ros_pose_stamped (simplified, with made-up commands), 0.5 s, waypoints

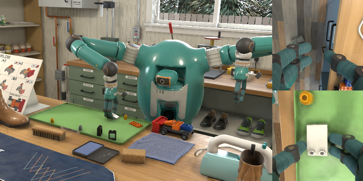R 337 -265 26, -12 2 -99, 97 -20 -12, 34, tips 0 -26 146, 12 25 146, -12 25 147. L 402 314 172, 0 0 -100, 94 -35 0, 18, tips 0 18 146, 12 -18 147, -12 -16 147. Base. Camera 1728 71 541, -95 -15 -26, -17 99 4
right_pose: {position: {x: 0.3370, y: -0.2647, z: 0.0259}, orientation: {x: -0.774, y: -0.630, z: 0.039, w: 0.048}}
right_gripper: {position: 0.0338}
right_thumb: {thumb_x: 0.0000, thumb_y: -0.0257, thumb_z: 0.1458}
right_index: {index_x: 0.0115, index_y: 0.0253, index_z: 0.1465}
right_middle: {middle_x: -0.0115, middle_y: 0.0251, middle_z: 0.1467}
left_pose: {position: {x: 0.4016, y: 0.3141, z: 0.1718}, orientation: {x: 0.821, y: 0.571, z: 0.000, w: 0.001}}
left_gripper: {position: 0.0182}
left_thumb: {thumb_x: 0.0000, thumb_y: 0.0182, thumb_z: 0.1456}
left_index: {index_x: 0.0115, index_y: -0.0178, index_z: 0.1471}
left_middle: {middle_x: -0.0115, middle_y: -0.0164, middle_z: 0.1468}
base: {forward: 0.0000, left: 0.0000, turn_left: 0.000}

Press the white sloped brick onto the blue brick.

right_pose: {position: {x: 0.3369, y: -0.2647, z: 0.0261}, orientation: {x: -0.774, y: -0.630, z: 0.039, w: 0.048}}
right_gripper: {position: 0.0111}
right_thumb: {thumb_x: 0.0000, thumb_y: 0.0031, thumb_z: 0.1333}
right_index: {index_x: 0.0115, index_y: 0.0039, index_z: 0.1389}
right_middle: {middle_x: -0.0115, middle_y: 0.0028, middle_z: 0.1392}
left_pose: {position: {x: 0.4016, y: 0.3140, z: 0.1717}, orientation: {x: 0.821, y: 0.571, z: 0.000, w: 0.001}}
left_gripper: {position: 0.0186}
left_thumb: {thumb_x: 0.0000, thumb_y: 0.0181, thumb_z: 0.1457}
left_index: {index_x: 0.0115, index_y: -0.0175, index_z: 0.1470}
left_middle: {middle_x: -0.0115, middle_y: -0.0166, middle_z: 0.1462}
